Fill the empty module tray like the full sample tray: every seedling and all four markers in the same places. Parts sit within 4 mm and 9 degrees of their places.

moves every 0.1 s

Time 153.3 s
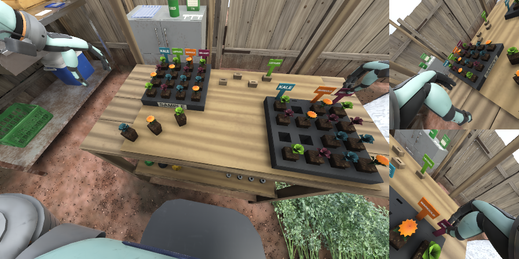C557 R622572337502600504521496598008t513530604i518551605m503551606e630554244 L430552335500600500458500409063t513499604i518423605m503423605e373517258 E510546

R482478519500499500500
R472483531
R468489537500499500500
R466494537499499500500
R466496537
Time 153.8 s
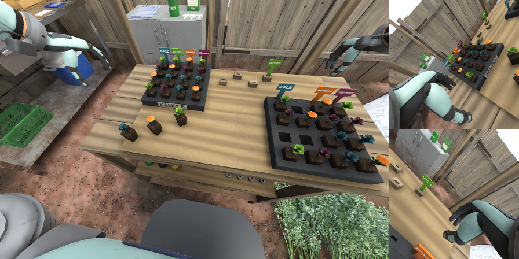C557 R608565353501600502519498598021t513523604i518556605m503557605e621552264 L431552335500600499458499409063t513499604i518423605m503423605e373517258 E510546

R466498537500499501500
R467500536
R467502537500499500500
R467504537
R468507535500500500500
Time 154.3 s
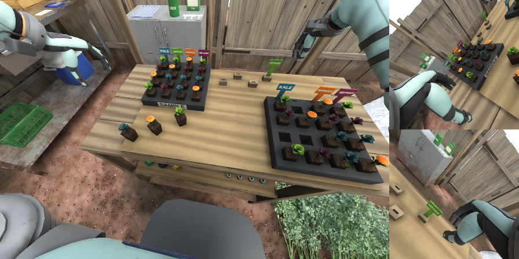C557 R590566374500600500518500598022t513523604i518556605m503557605e602549284 L430552335500600500458500409063t513499604i518423605m503423605e374517257 E510546

R475509528
R482509520
R491507510501499500500
R498503502
R501501499
